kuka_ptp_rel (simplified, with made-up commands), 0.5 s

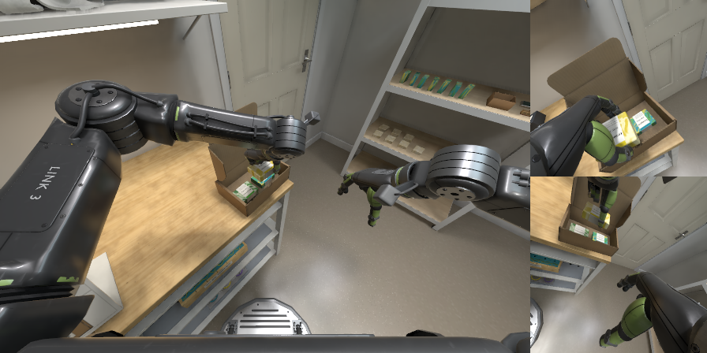R joints 60 77 -51 141 71 -77 43, 352 -238 1035, -8 -3 -100, 94 34 -8, 91, tips 15 -6 124, 24 100 126, 6 99 125, -10 40 66, -21 40 59. L joints 103 7 -103 98 64 -98 136, 503 -9 1037, 18 -11 -98, -73 -68 -5, 57, tips 16 -11 124, 24 -83 126, 6 -83 125, -10 -43 56, -22 -42 51. Torso joints 455. Base. Head 0 48. Camera 102 -2 1423, 67 0 -74, 0 -100 0

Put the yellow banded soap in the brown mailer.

R: PTP_REL {A1 0.08, A2 -0.13, A3 0.02, A4 0.13, A5 -0.04, A6 -0.20, A7 0.18}
R: GRIP(90.6)
L: PTP_REL {A1 -9.44, A2 -6.38, A3 -4.38, A4 -22.62, A5 -6.08, A6 7.93, A7 -4.72}
L: GRIP(41.9)
